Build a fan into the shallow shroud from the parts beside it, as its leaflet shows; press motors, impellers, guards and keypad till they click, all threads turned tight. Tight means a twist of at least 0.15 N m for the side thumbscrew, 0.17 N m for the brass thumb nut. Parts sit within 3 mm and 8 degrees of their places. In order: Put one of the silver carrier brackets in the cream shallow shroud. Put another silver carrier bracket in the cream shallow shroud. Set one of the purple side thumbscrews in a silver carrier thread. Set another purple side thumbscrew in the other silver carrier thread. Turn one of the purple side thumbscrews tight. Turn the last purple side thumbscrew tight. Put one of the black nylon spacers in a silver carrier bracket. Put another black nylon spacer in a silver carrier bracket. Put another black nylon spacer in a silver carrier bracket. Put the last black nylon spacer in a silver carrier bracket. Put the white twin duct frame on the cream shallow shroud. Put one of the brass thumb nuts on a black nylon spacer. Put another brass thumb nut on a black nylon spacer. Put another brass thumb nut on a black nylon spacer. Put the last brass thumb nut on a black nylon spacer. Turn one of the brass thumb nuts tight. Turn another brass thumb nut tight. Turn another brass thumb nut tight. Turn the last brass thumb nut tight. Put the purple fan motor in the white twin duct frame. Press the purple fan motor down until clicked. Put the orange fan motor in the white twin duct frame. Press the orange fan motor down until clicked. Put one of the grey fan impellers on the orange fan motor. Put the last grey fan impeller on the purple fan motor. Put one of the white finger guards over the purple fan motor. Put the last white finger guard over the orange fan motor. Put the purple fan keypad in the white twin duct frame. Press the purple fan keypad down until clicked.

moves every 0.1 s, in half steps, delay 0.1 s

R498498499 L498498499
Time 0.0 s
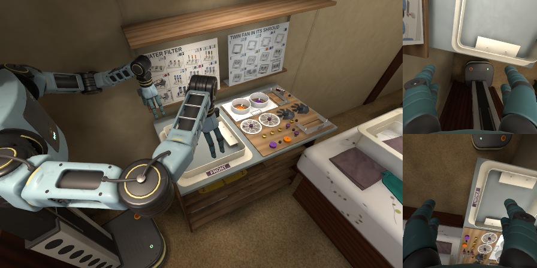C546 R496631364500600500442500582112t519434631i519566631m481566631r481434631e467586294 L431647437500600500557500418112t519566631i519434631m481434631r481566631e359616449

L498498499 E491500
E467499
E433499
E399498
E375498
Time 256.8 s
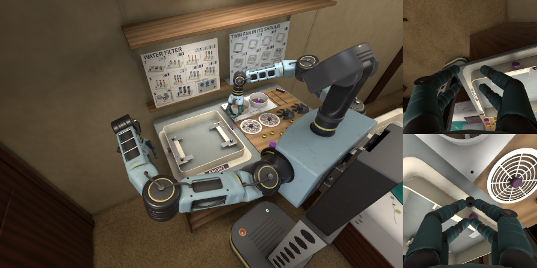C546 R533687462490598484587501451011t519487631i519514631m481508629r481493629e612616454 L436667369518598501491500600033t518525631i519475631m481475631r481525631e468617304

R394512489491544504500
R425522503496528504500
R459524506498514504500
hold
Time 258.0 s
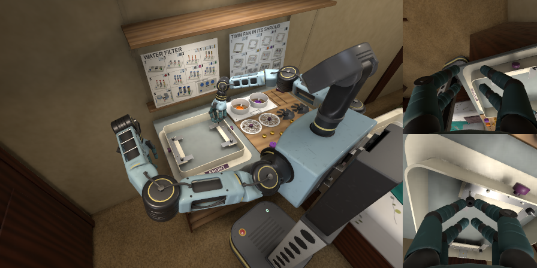C546 R511692460482597484568500427011t519487631i519514631m481509630r481491630e593623447 L436667369518598501491500600033t518525631i519475631m481475631r481525631e468617304

hold
hold
hold
hold
R503504499
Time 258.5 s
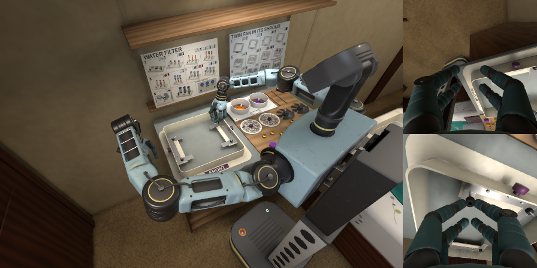C546 R511691460482597484568500427011t519487631i519514631m481510630r481491630e593623447 L436667369518598501491500600033t518525631i519475631m481475631r481525631e468617304

R503508499
R504512497
R504512497
R504514497
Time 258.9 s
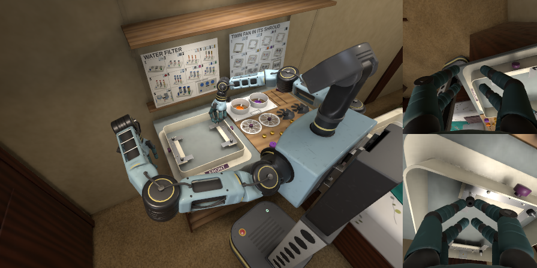C546 R511693460482597484568500427011t519487631i519514631m481510629r481491630e593623447 L436667369518598501491500600033t518525631i519475631m481475631r481525631e468617304

R504514500
R504514500
R503512499
R503512499
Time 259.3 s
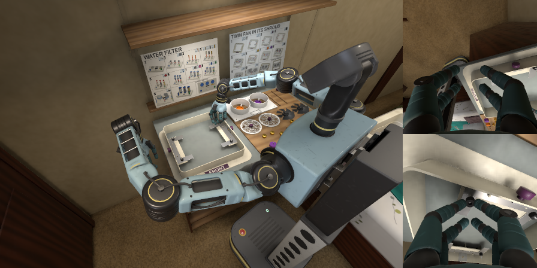C546 R511695460482597483568500427011t519487631i519514631m481510629r481491630e593625447 L436667369518598501491500600033t518525631i519475631m481475631r481525631e468617304

R503512499
R503514499
R503512499
R503508499
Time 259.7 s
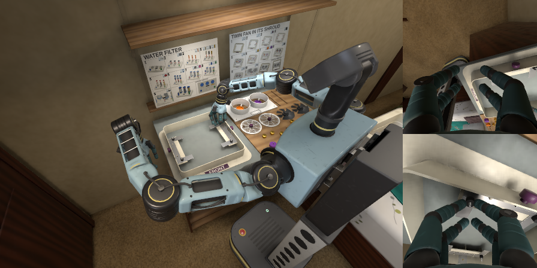C546 R511698460482597483568500427011t519487631i519514631m481510629r481491630e592626447 L436667369518598501491500600033t518525631i519475631m481475631r481525631e468617304

hold
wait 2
R504498497500504500500t500502500i500496499
R503498499t500501500i500499500
Rt500499500i500502500m500502500r500498500
